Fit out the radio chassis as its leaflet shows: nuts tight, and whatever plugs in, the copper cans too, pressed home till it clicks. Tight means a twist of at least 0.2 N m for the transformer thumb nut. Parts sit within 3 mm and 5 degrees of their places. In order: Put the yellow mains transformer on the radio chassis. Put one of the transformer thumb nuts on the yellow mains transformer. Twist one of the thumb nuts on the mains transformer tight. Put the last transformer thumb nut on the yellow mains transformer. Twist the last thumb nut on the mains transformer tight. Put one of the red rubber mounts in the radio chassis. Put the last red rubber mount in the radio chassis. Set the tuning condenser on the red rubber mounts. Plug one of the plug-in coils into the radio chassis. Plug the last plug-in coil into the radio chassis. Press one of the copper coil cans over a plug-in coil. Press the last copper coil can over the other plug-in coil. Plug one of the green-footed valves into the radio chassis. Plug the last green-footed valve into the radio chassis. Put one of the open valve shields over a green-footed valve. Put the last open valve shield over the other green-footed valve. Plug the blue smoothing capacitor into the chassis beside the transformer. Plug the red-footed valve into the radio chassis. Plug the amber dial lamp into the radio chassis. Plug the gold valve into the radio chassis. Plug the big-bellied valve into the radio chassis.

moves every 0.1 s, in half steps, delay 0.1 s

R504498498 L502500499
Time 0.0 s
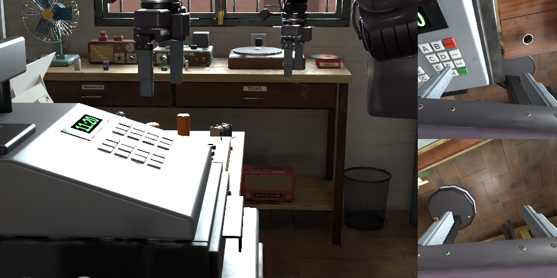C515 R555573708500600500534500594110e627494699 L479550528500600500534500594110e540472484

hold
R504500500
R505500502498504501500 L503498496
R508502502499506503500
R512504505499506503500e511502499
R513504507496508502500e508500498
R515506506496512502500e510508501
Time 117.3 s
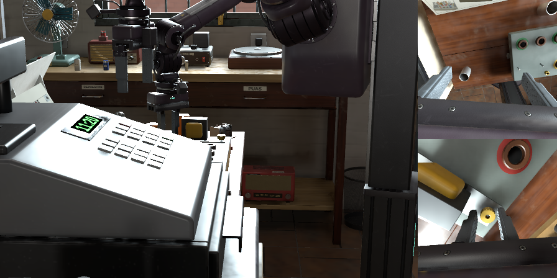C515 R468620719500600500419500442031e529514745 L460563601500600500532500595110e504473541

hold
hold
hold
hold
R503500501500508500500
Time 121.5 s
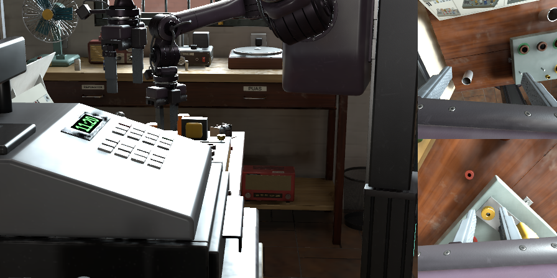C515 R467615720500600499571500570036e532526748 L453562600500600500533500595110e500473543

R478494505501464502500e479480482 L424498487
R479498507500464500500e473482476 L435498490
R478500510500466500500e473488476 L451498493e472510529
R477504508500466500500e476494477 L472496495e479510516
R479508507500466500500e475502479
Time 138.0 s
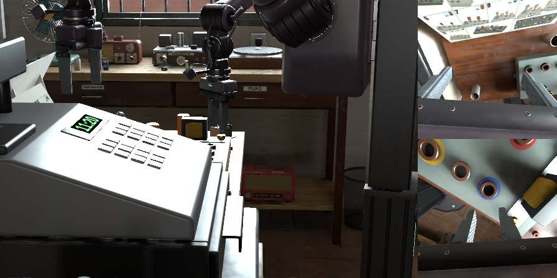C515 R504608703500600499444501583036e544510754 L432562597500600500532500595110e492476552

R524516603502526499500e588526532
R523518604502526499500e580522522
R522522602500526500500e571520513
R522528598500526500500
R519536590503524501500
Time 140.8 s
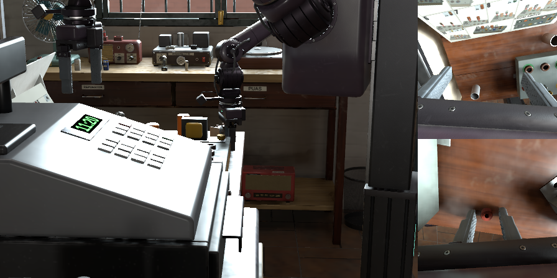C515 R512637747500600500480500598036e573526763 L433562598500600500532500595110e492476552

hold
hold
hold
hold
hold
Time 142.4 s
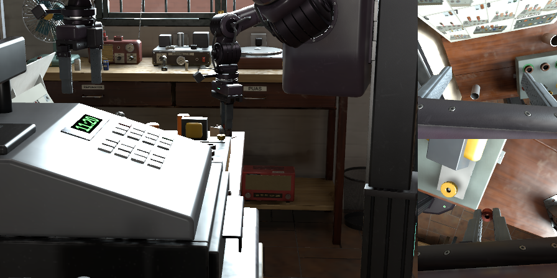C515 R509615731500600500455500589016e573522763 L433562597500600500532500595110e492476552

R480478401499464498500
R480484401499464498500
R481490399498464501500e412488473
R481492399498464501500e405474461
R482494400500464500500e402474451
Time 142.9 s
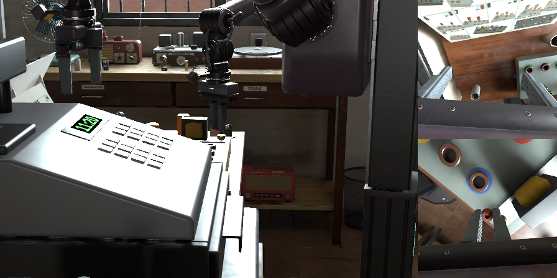C515 R503611704500600500427500568016e550518758 L432562597500600500532500595110e492476552

R480496401500464500500e405486443
R479498400498464501500e414496438
R479498400498464501500
R480496401498464501500
R482498400498464501500e431478415
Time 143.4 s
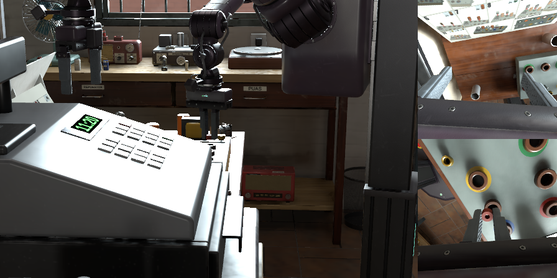C515 R497610676500600500408500539016e525514741 L432562597500600500532500595110e492476552

R483500402498464501500e438474408
R481502408499466503500e449494416
R483504416498472501500e460504424
R489506433500480500500
R493512454500490500500
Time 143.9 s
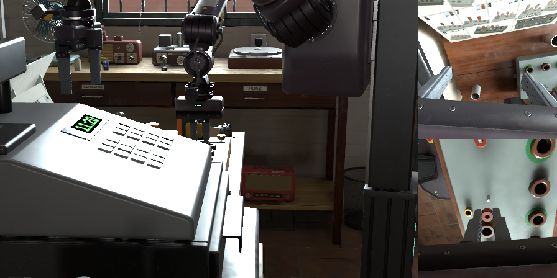C515 R492611650500600500400500509016e509511717 L432562597500600500532500595110e492476552

R497510474
R500504491 L504498503
hold
hold
hold
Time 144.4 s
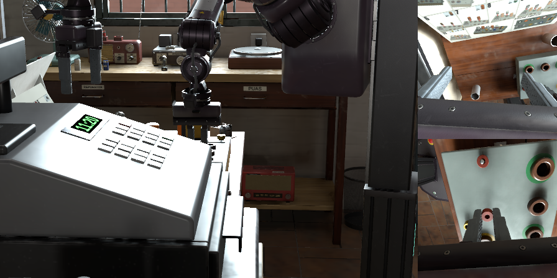C515 R491613645500600500400500506016e506513710 L432562597500600500533500595110e492476552

hold
R504500503
R505500504
hold
hold
R504498503
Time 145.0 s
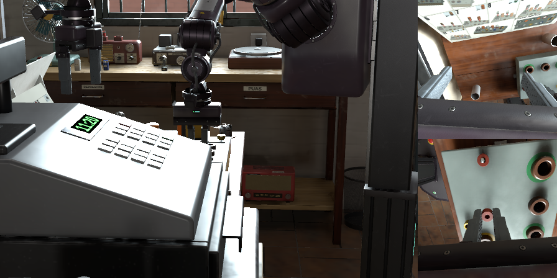C515 R491613645500600500400500506016e506513711 L432562597500600500532500595110e492476552

hold
hold
R501502506
R503504510
R504504511
R504504511
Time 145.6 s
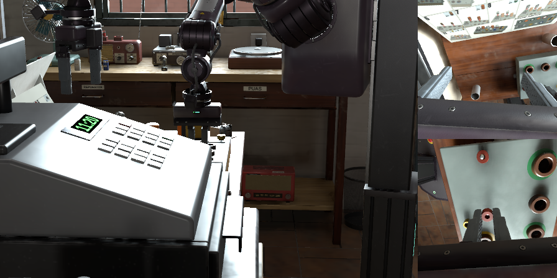C515 R491614646500600500400500506016e506513712 L432562597500600500532500595110e492476552

R504504511
R503504510
R502506508
R502508504
R503510501
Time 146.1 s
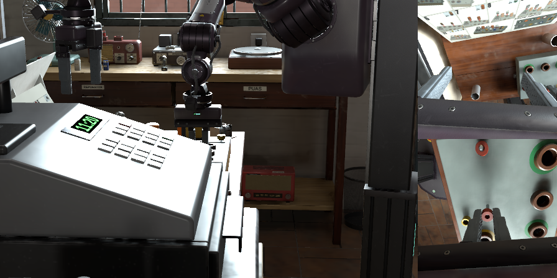C515 R491616649501600500400501506016e507514713 L432562597500600500533500595110e492476552

R503510501
R503510501
R503498501
hold
hold
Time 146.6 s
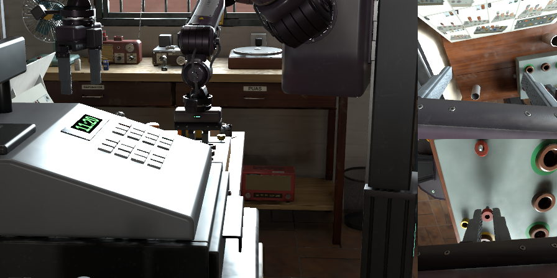C515 R491617649500600500400500506016e507515713 L432562597500600500532500595110e492476552

hold
hold
hold
R501500502
R501502502
R504506503
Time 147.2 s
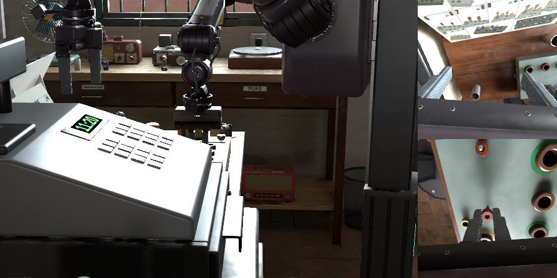C515 R491617649500600500400500506016e507515713 L432562597500600500532500595110e492476552

R504510503
R504510503
R504510503
R504510503
R504510503
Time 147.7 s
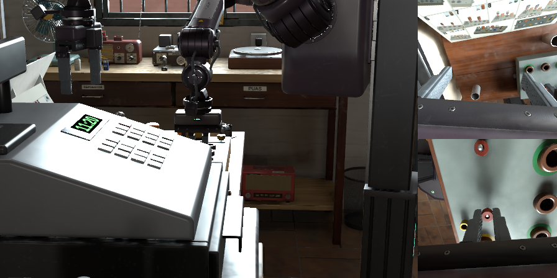C515 R491619649500600500400500506016e506517713 L432562597500600500532500595110e492476552

R504510503
R502508504498498501500
R502508504
R504510503
R504510503
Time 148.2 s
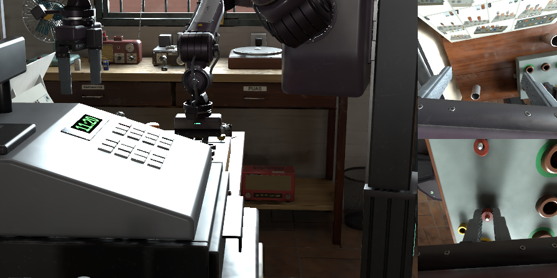C515 R491622649500600499400500505016e506518713 L432562597500600500532500595110e492476552

R504508503
hold
hold
R501500502
hold
hold
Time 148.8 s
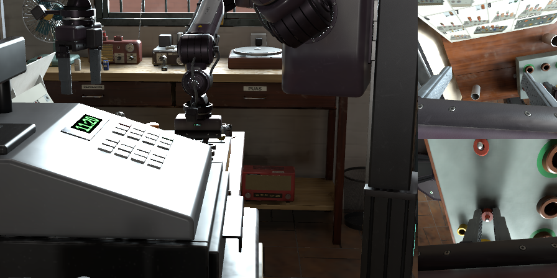C515 R491622649500600499400500505016e506519713 L432563597500600500532500595110e492476552

hold
R503498501
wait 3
R503498501500500500514
R503498501500500500511
hold
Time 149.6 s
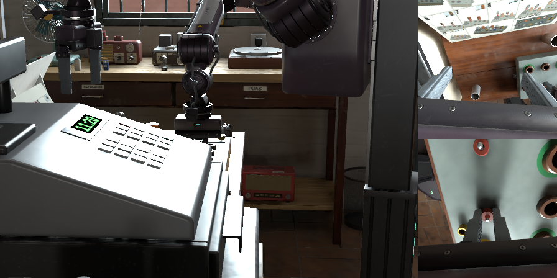C515 R491622649500600499400500506016e506519713 L432562597500600500532500595110e492476552

hold
hold
hold
hold
R503488505
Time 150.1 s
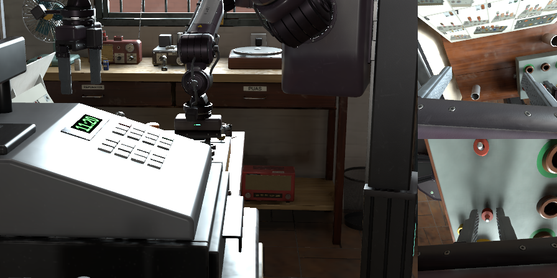C515 R491622648500600499400500506027e506519713 L432562597500600500533500595110e492476552

R503470510503502501540
R505456525503508501540
R508446544502516499540
R509450559500526500540
R510460568500532500540
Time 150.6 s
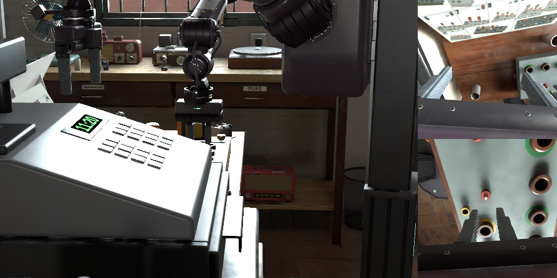C515 R492612655500600501401500515028e509514719 L432562597500600500532500595110e492476552

R512470571500534500540e541484562
R512478571500536500531e543476554
R511482574502536499500e546470550
R511486574500536500500e550478550
R512490576500536500500e553490551
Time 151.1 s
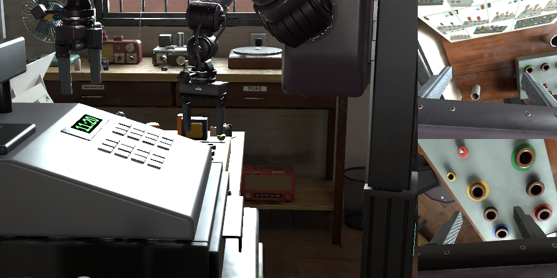C515 R494605675500600500412500547081e521507735 L432562597500600500532500595110e492476552

R513492577500536500500
R512492576500536500500
R513494577502536499500
R512496576502536499500
R510496577500536500500
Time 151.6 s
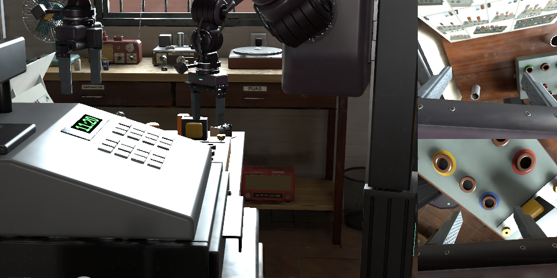C515 R497603697500600500434500575081e537507750 L432562597500600500533500595110e492476552

R510498577500536500500e557504528
R512498576502536499500
R511498574502536499500
R511498574500536500500
R512500576500536500500
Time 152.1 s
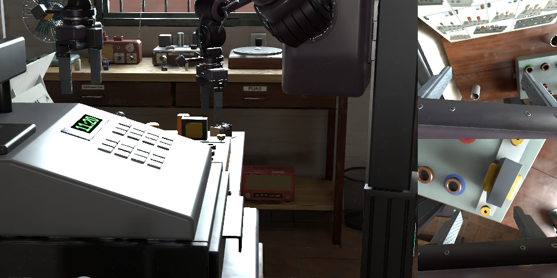C515 R499603718500600500464500593081e554509758 L432562597500600500532500595110e492476552

R512500576502536499500
R512500576502536499500
R511502574501536502500e535506506
R511504574503536501500
R511504574502536499500
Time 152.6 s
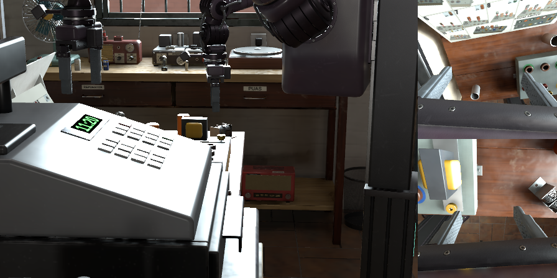C515 R502603739500600500498500600081e568513762 L432562597500600500532500595110e492476552

R511506574500536500500
R511508574501536502500
R511512574502536499500
R511516574502536499500
R511520569503536501500
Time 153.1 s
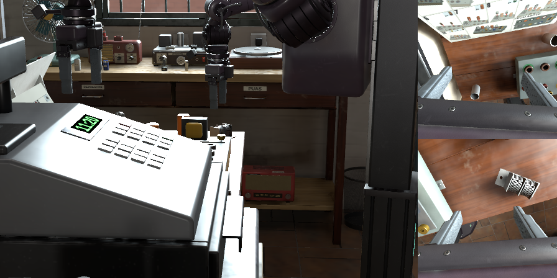C515 R504606761501600500533500594081e575516763 L433562598500600500532500595110e492476552

R511526567501536502500
R509536561500532500500
R509548554502528499500
R506550536503520501500
R504546516501510502500
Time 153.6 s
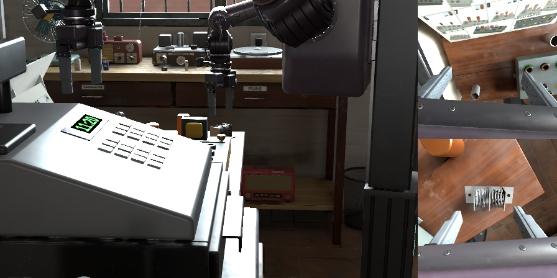C515 R506617778501600500560500580081e574519763 L433562598500600500532500595110e492476552

R502528504
R502508499
hold
hold
hold
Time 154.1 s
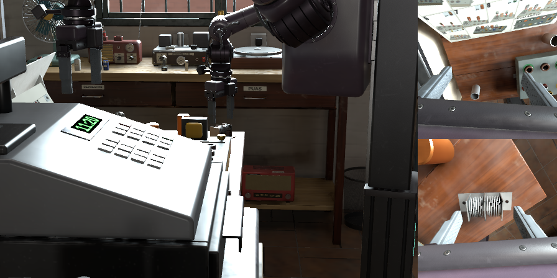C515 R506622779500600500562500579081e572521763 L433562597500600500532500595110e492476552

hold
R501498497
R499498494
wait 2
R503500496500502500500
R503512496500504500500
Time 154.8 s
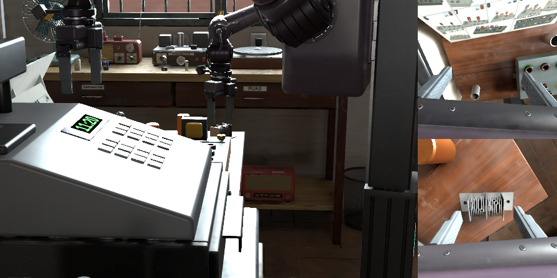C515 R506622779500600500562500579081e572521763 L433562598500600500532500595110e492476552

R503526494502508499500
R503534494502508499500
R503534496500506500500
R501526497
R502516499
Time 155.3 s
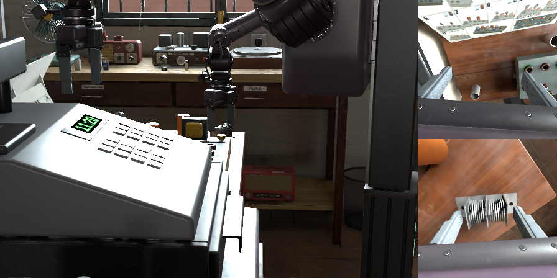C515 R506630778501600500566499575081e569523763 L432562598500600500532500595110e492476552

R504506498
R501500497
hold
R501498497500500500468
hold
hold
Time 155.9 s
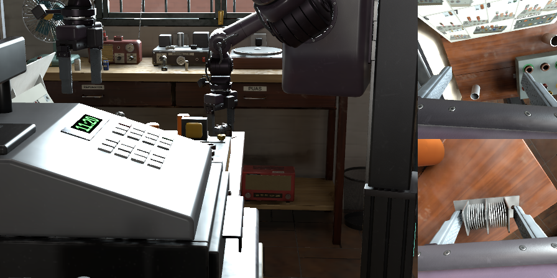C515 R506632778500600500566500575081e568524763 L433562598500600500532500595110e492476552

hold
hold
hold
hold
hold
R503478496
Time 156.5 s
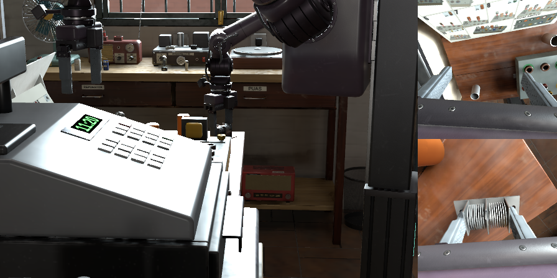C515 R506632778500600500566500575062e568524763 L433562598500600500532500595110e492476552

R503456496500498500500
R500438491501490502500
R499428485500482500500
R500432479500474500500
R498442476500466500500
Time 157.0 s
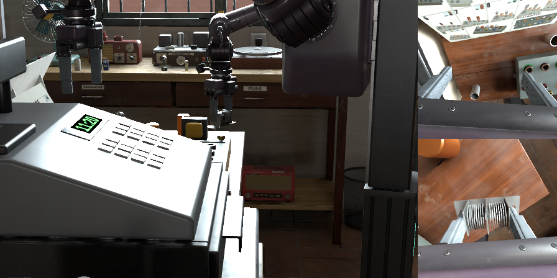C515 R506618776500600500558500581062e573521763 L433562598500600500533500595110e492476552

R498452471500464500500
R496456468499464498500
R499460464499464498500
R499464460500462500500
R498466458500462500500
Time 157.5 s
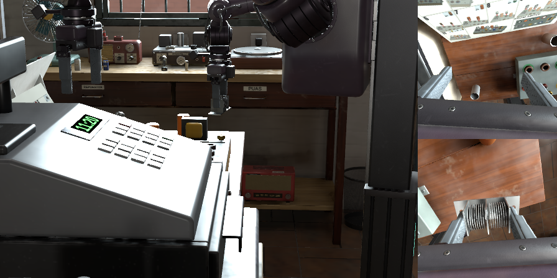C515 R505606768500600500527500596062e576519763 L432562598500600500532500595110e492476552

R497468456500464500500
R497472454500464500500
R497476454498464501500
R498478451498464501500e487486498
R498480451500464500500
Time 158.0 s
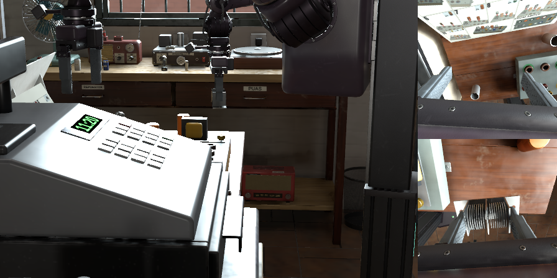C515 R504599756500600500491500600062e576517763 L432562598500600500532500595110e492476552

R495482450500462500500
R497484449500462500500e477478496
R497486449500464500500e477476496
R497486449498464501500e477486496
R499490448499464498500e476488497
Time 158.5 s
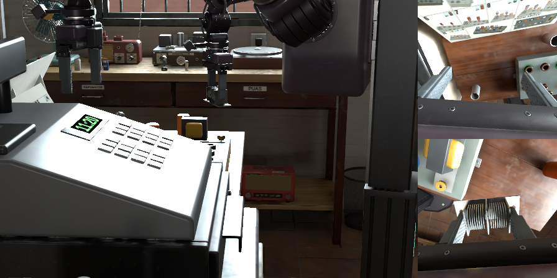C515 R503595743500600501457499590062e573513762 L432562597500600500532500595110e492476552

R497492449500464500500e469486494
R497492449500464500500e471476493
R496492447498462501500e473472492
R496494447498462501500
R499496448500464500500
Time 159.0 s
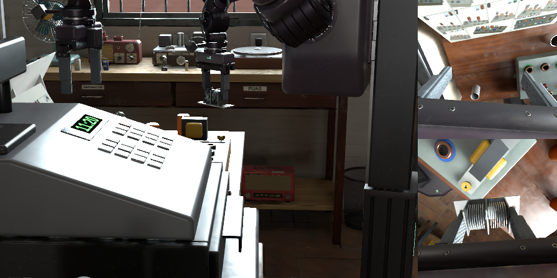C515 R502594729500600500428500569062e567508761 L432562597500600500532500595110e492476552

R499496448500464500500
R497496449500464500500
R497496449498464501500
R496498452498466501500
R500498470500480500500
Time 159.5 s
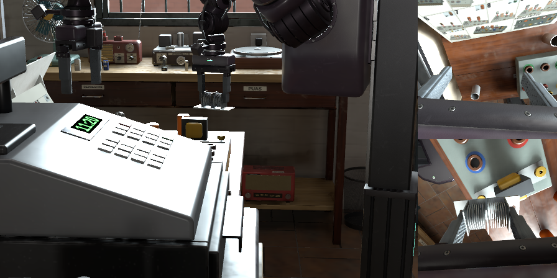C515 R501593715500600500408500540062e558505758 L432562597500600500532500595110e492476552

R501498490500494500500
hold
hold
hold
hold
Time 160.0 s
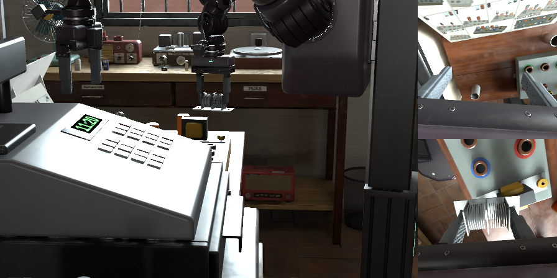C515 R500594712500600500406500534062e555504757 L432562597500600500533500595110e492476552

R503498501
hold
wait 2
R501498477500484500500e482486492
R498498455500468500500
R499498448501462502500
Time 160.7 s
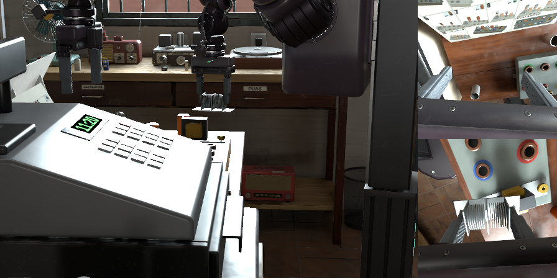C515 R500594709500600500403500526062e554503756 L433562598500600500532500595110e492476552

R498498446500462500500
R498498446498464501500
R498498451498464501500
R498498451500462500500
R498500451500464500500e455488468
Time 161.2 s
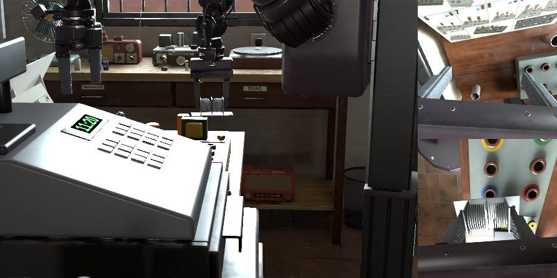C515 R499594695500600500400500490062e543500751 L432562597500600500532500595110e492476552

R497500449498464501500e459488467
R497498449498464501500e461490467
R497500449500464500500
R498500451500464500500
R498500451498464501500
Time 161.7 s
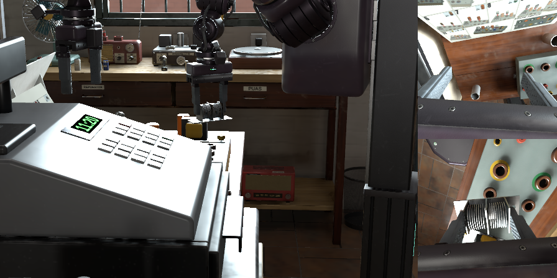C515 R498594681500600501410501456062e532497742 L432562597500600500532500595110e492476552

R500502450498462501500
R500502450498462501500
R498502451500464500500
R498502451500464500500
R498502451498464501500e473492455
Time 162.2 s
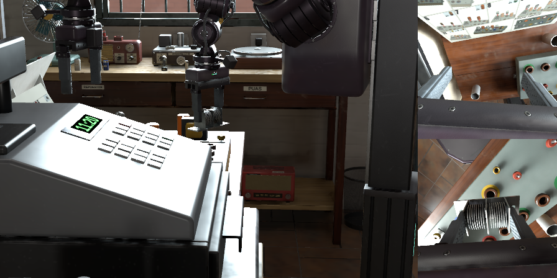C515 R497595667501600500432501427062e522496731 L432562597500600500532500595110e492476552

R499504453498464501500
R499504453501464502500
R498504451498464501500
R498506451498464501500
R499508453498464501500
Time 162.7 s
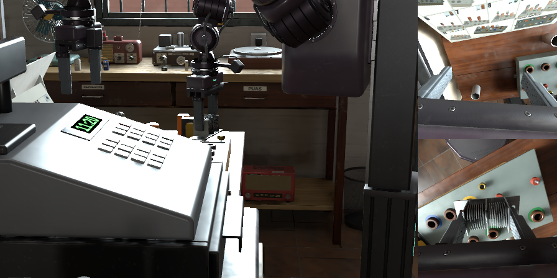C515 R496597653500600500461500408062e514495718 L432562597500600500532500595110e492476552

R499510453500464500500
R499516448500466500500
R498524446498470501500
R499530460498482501500
R501530477499492503500
